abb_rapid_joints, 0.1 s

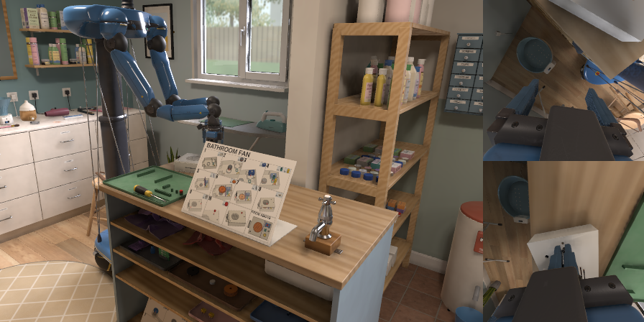R joints -6 24 72 0 -97 9, 580 -167 97, 0 0 -100, -6 -100 0, 7. L joints -21 15 87 0 -102 -59, 499 55 104, 0 -1 -100, -99 -17 0, 94. Torso joints 833. Base. Camera 1185 -1917 639, -24 92 -30, 97 26 2
T_ROB_R: MoveAbsJ [-5.6,24.2,72.4,0.0,-96.5,9.2], vmax, fine, tool0;
T_ROB_R: g_MoveTo 7.3;
T_ROB_L: MoveAbsJ [-21.0,15.1,87.2,0.2,-102.0,-59.2], vmax, fine, tool0;
T_ROB_L: g_MoveTo 94.0;
Set_torso [832.6];
Set_base [0.0,0.0,0.0];

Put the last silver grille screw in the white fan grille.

T_ROB_R: MoveAbsJ [-5.6,24.3,71.4,0.1,-95.6,9.2], vmax, fine, tool0;
T_ROB_R: g_MoveTo 0.3;
Set_base [0.0,-0.2,0.0];
